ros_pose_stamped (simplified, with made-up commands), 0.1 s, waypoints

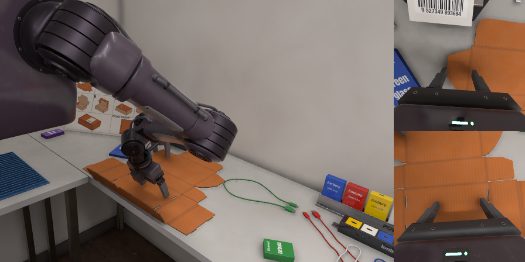R 432 -30 818, 43 0 -90, 0 -100 0, 100. L 626 133 829, 14 -7 -99, -1 -100 7, 61. Base. Camera -207 -679 1387, 74 57 -37, 63 -77 8
right_pose: {position: {x: 0.4319, y: -0.0297, z: 0.8177}, orientation: {x: 0.975, y: -0.001, z: 0.223, w: 0.000}}
right_gripper: {position: 0.0997}
left_pose: {position: {x: 0.6261, y: 0.1326, z: 0.8286}, orientation: {x: 0.997, y: -0.002, z: 0.069, w: 0.035}}
left_gripper: {position: 0.0607}
base: {forward: 0.0000, left: 0.0000, turn_left: 0.000}

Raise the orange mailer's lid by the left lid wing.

right_pose: {position: {x: 0.4298, y: -0.0308, z: 0.8065}, orientation: {x: 0.977, y: 0.006, z: 0.213, w: 0.004}}
right_gripper: {position: 0.1002}
left_pose: {position: {x: 0.6265, y: 0.1140, z: 0.8558}, orientation: {x: 0.996, y: -0.004, z: 0.068, w: 0.064}}
left_gripper: {position: 0.0595}
base: {forward: -0.0001, left: 0.0000, turn_left: 0.000}
